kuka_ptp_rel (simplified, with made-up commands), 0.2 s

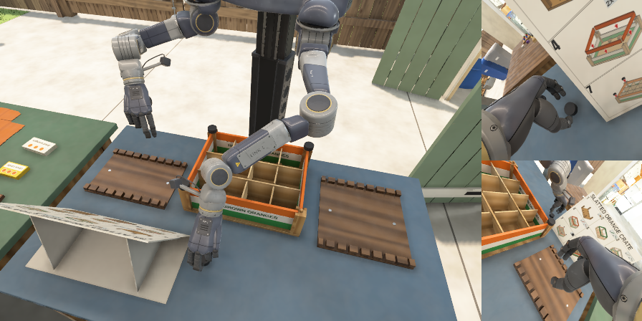R joints 52 74 -73 101 77 -72 -1, 504 -144 203, 1 0 -100, 71 71 1, 47, tips 15 16 125, 24 78 125, 6 78 125, -10 40 66, -22 39 59. L joints 19 77 -99 47 54 -51 60, 712 183 51, 0 0 -100, -97 -26 0, 47, tips 15 -16 124, 24 -78 125, 6 -78 125, -10 -40 66, -21 -39 59. Torso joints 578. Base. Camera 936 421 749, -60 -33 -73, -49 87 1

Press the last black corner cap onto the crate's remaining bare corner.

R: PTP_REL {A1 -0.04, A2 0.01, A3 0.00, A4 -0.06, A5 0.01, A6 0.00, A7 -0.02}
R: GRIP(47.0)
L: PTP_REL {A1 -0.34, A2 -0.80, A3 -0.02, A4 -0.98, A5 -0.39, A6 0.77, A7 -0.11}
L: GRIP(47.1)
